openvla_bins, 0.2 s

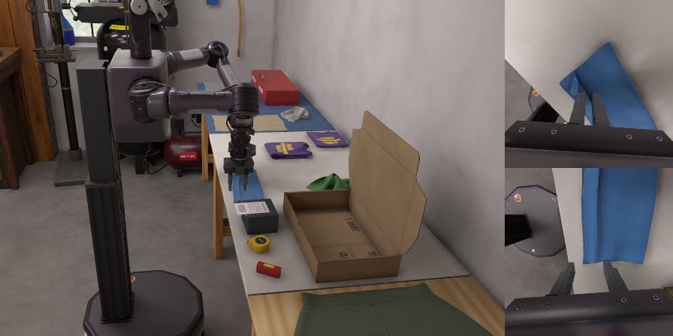R -59 76 1777, -6 90 43, 98 -2 18, 46. L -48 5 1953, -5 89 44, 85 27 -44, 10. Base. Camera 902, 4 -90 -43

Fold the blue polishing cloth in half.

128 128 128 128 128 128 106 129 134 129 129 146 137 16 128 128 128
